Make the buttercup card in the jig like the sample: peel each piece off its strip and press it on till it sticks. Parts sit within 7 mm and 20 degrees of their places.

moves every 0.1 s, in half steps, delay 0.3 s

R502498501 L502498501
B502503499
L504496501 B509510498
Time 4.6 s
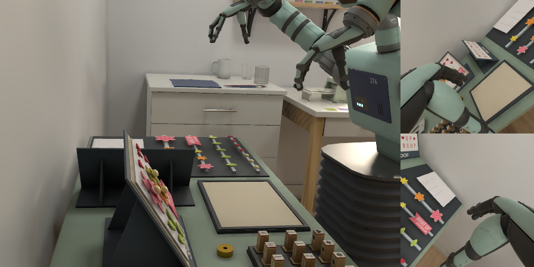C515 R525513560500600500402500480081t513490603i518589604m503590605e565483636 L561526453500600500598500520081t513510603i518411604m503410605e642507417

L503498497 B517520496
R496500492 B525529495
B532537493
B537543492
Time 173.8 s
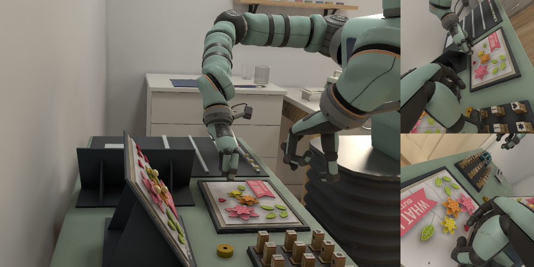C515 R519577457501600494514494401012t514522590i514557591m506536562e523502547 L542553399500600500559500419026t513487591i513435592m506464563e621484369

R519498613e517482591
R521498612
R521498612503500500500
R519498613506498500500
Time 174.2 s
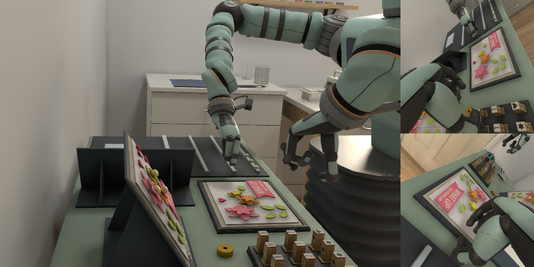C515 R522577481500600495514495401012t514522590i514557591m506536562e524496567 L542553398500600500559500419026t513487591i513435592m506464563e621484369

R519498613
R519498611503500500500e559504594
R519498611503500500500e567496588
R519500608504500498500
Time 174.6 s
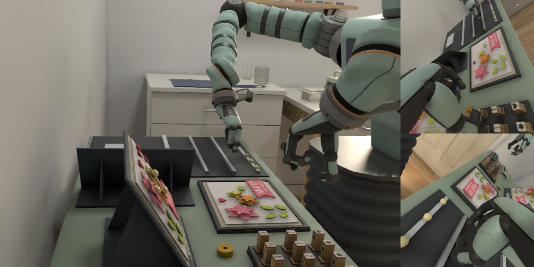C515 R526577505500600497514497401012t514522590i514557591m506536562e531494589 L542553398500600500559500419026t513487591i513435592m506464563e622484369

R516506589504500498500
R511512564
R506508534503498500500
hold
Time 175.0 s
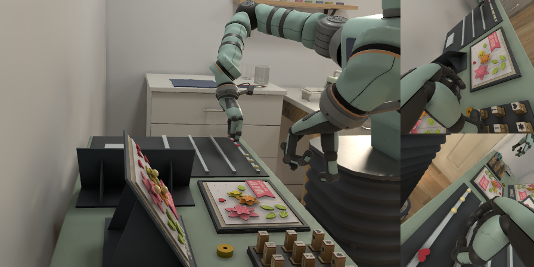C515 R529577528500600499513499401012t514522590i514557591m506536562e546494609 L542553399500600500559500419026t513487591i513435592m506464563e621484369

R502498501
hold
R504500501
R512512502
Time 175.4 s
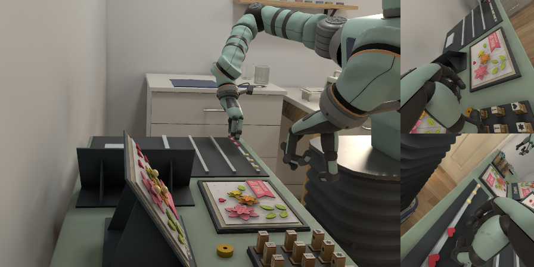C515 R530579537500600500514500401012t514522590i514557591m506536562e551495614 L542553399500600500559500419026t513487591i513435592m506464563e621484369

R517526504
R513526503
R506518502
R503508500
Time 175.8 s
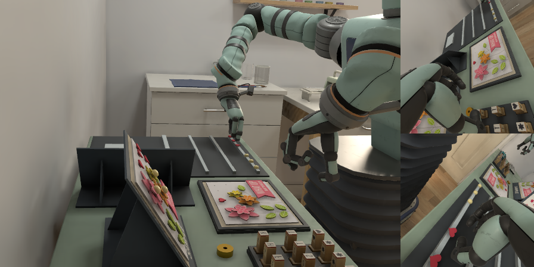C515 R531580537500600500514500401012t514522590i514557591m506536562e551496614 L542553399500600500559500419026t513487591i513435592m506464563e621484369

hold
hold
hold
R502498501i500501501
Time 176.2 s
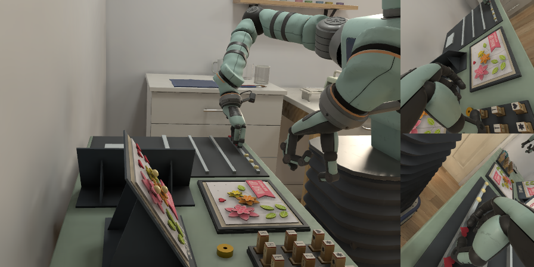C515 R533585537500600500514500401012t514522590i514556591m506536562e550498614 L542553399500600500559500419026t513487591i513435592m506464563e621484369

Rt500502501i500498501
Rt500505500i500496500
Ri500495500
hold
Rt500502500
Rt500498500
Rt500500499i500498499m500500499
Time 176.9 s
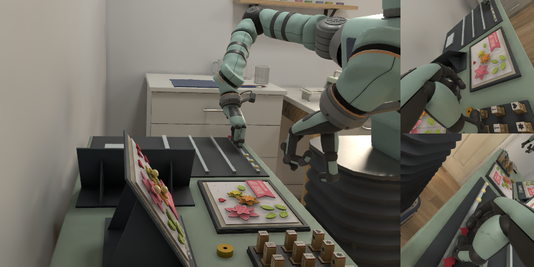C515 R533585537500600500514500401007t514525590i515553591m506536562e550498614 L542553399500600500559500419026t513487591i513435592m506464563e621484369

Rt500501499i500497499m500500497
Rt501503499i501496499
Rm500500497
Rt500501500i500498500m500500497
hold
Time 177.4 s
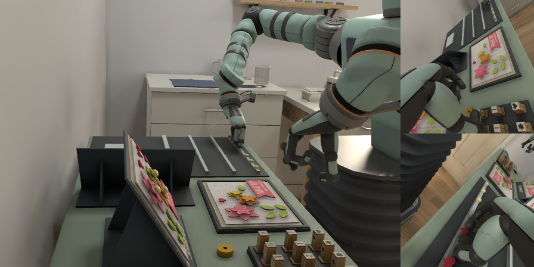C515 R533585537500600500514500401005t514526590i515551591m506536561e550498614 L542553399500600500559500419026t513487591i513435592m506464563e621484369

hold
R502494501
R502486501
R502474501t500502500i500497499
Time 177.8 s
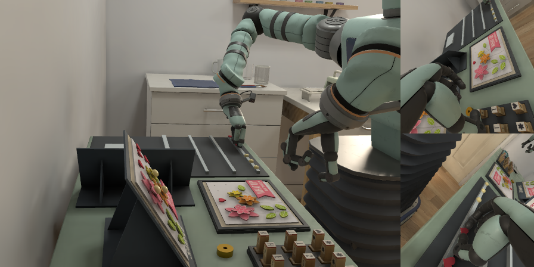C515 R533585537500600500514500401005t515526590i515550591m506537557e550498614 L542553399500600500559500419026t513487591i513435592m506464563e621484369

R502468501i500499499
R502476501i500502501m499500505
Rm500500503
Rm500500502
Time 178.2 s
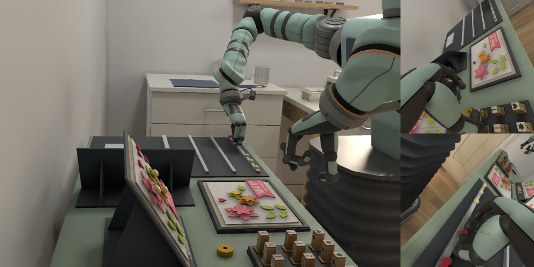C515 R533582537500600500514500401003t515527590i515549591m506536557e551497615 L542553399500600500559500419026t513487591i513435592m506464563e621484369

Rm500500502
Rm500500503
hold
R501494490
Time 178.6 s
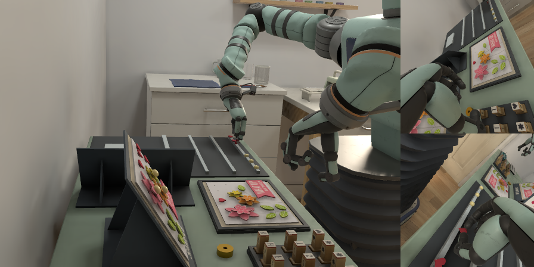C515 R533579537500600500514500401003t515528590i515551592m505536560e552496615 L542553399500600500559500419026t513487591i513435592m506464563e621484369

R495486469e473488477
R488486443e452492457
R480490418e435496437
R476494401
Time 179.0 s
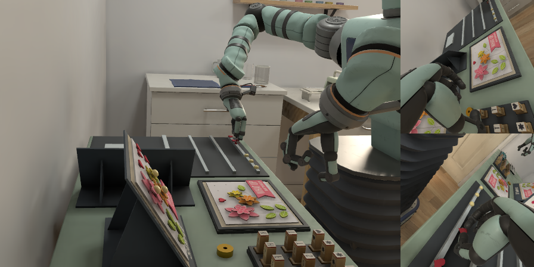C515 R532579536500600500514500401003t515528590i515551592m505536562e550494613 L542553399500600500559500419026t513487591i513435592m506464563e621484369

R477498397
R477496397
R479496398
R477498400
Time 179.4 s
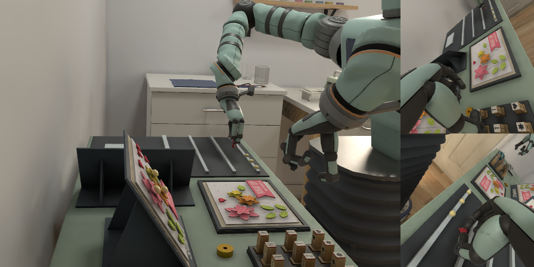C515 R528577517501600501514501401003t515528590i515551592m505536562e535494596 L542553399500600500559500419026t513487591i513435592m506464563e621484369

R476496398e465506402
R476496398e474506404
R476496398e479520407
R476498398499502502500
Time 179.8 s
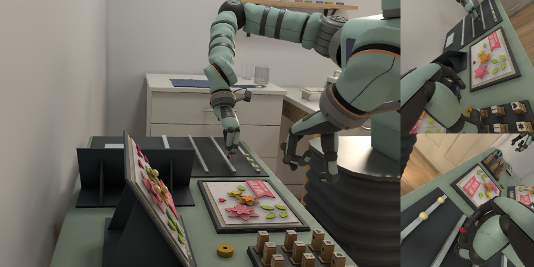C515 R523577497501600501514501401003t515528590i515551592m505536562e528495581 L542553398500600500559500419026t513487591i513435592m506464563e621484369

R476498398
R478502408
R482512422
R487522447
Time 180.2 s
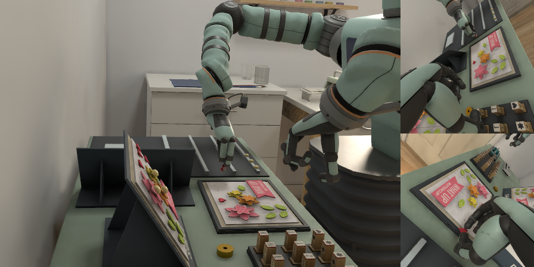C515 R518578474501600501514501401003t515528590i515551592m505536562e523498560 L542553398500600500559500419026t513487591i513435592m506464563e621484369

R494530476
R500528494
R502518501
R500514506i499501501
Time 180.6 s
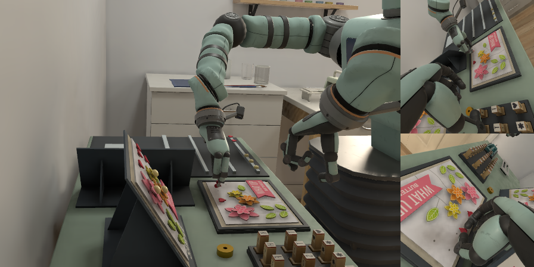C515 R514580457501600501514501401003t515528590i515551592m505536562e523507544 L542553398500600500559500419026t513487591i513435592m506464563e621484369

Ri499502502
hold
R499510507
hold
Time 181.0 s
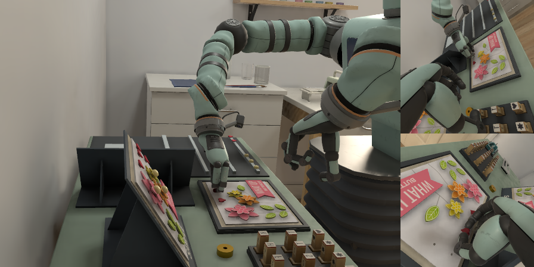C515 R514584455500600500514500401002t515528590i516549589m505536562e524510543 L542553398500600500559500419026t513487591i513435592m506464563e621484369

Rt500494500i498510505
Ri497512506
Ri497512506
Ri498509505
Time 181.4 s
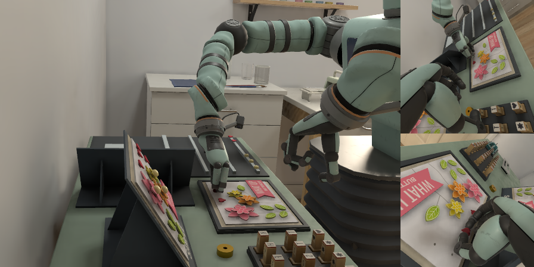C515 R514584455500600500514500401002t515528590i516549588m506536562e524510543 L542553398500600500559500419026t513487591i513435592m506464563e621484369

Ri499505503
hold
R500498503i499503502
R500490503i499502502
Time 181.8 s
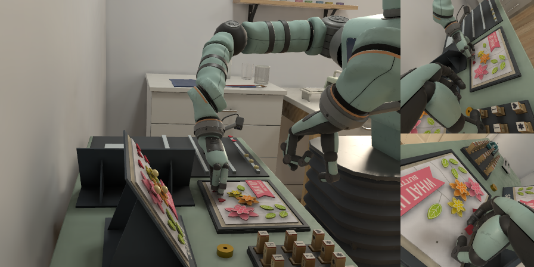C515 R514585456500600500514500401012t515523590i514558592m505536563e524511543 L542553399500600500559500419026t513487591i513435592m506464563e621484369

R504486495497500500500i500501502e501490498
R509486484490500499500i500498499
R510492482487500500500i501496498
R506496492i501496498
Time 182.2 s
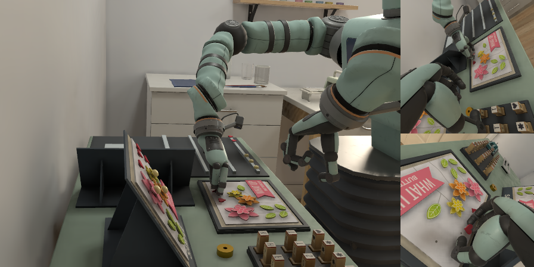C515 R514584456500600500514500401014t515522590i513561594m505536563e524510543 L542553398500600500559500419026t513487591i513435592m506464563e621484369

hold
Ri500499499
hold
R503498503
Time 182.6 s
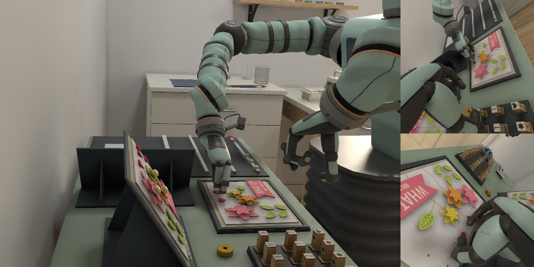C515 R515583452501600494514494401012t515522590i514558592m505536563e524511543 L542553398500600500559500419026t513487591i513435592m506464563e621484369

R503502503
R503506503
R502508501
hold
R503500503
